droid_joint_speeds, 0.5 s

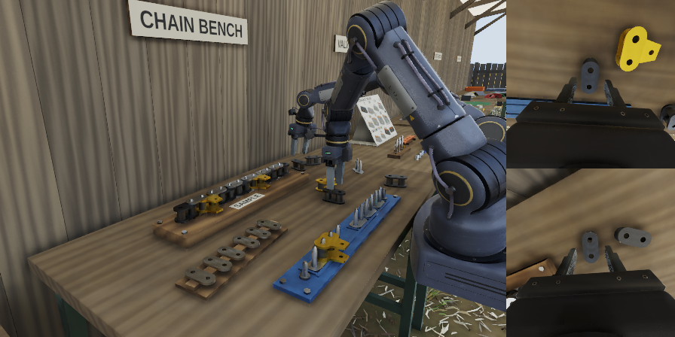R joints 2 59 3 45 -28 66 25, 698 -260 76, 19 -6 -98, -31 -95 0, 53. L joints -27 44 7 98 -27 53 51, 427 -12 61, 0 0 -100, -1 -100 0, 53. Torso joints 506. Base. Camera 33 902 397, 59 -76 -28, -79 -61 -2

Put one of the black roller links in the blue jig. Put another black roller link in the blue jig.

[0.02, 0.03, 0.00, 0.00, 0.01, -0.05, 0.01, 0.52, 0.00, 0.00, 0.00, 0.00, 0.00, 0.00, 0.00, 0.52, 0.000, 0.000, 0.000, 0.000]
